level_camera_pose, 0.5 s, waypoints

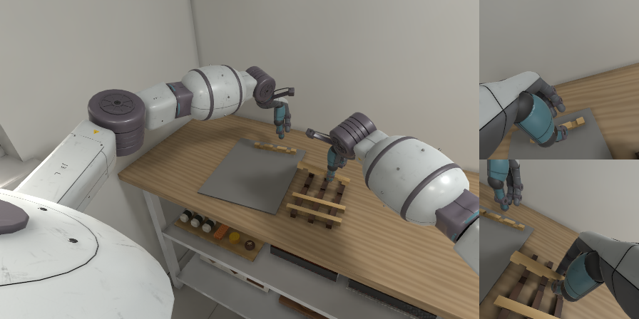R 251 622 740, -14 99 5, 49 3 87, 2, tips 22 43 153, 24 74 154, 9 56 79. L 124 601 971, 16 98 -12, -30 -7 -95, 28, tips 21 -34 153, 34 -82 155, 9 -82 155. Base. Camera 710, -3 60 80, 100 6 0
R563655435486599505549503587002t500500500i500500500m500500500 L531650493516598488470493405028t500500500i500500500m500500500 B500500500

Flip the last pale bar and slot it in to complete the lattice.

R564666433499600502546498589000t502510497i502490497 L530660495499600501466500406028
